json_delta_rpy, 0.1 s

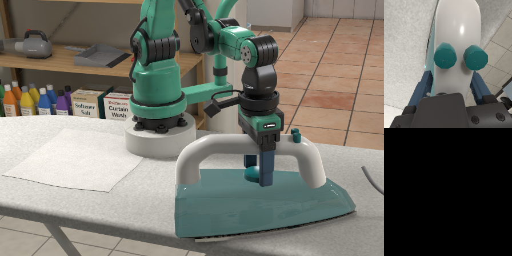R 329 27 968, 0 0 -100, 99 -16 0, 51. Camera 949 -359 1360, -83 38 -41, 43 90 -4

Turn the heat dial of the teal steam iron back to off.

{"arm": {"rotation": {"roll": 0.0, "pitch": 0.0, "yaw": -3.0}, "grip": 0.73}}
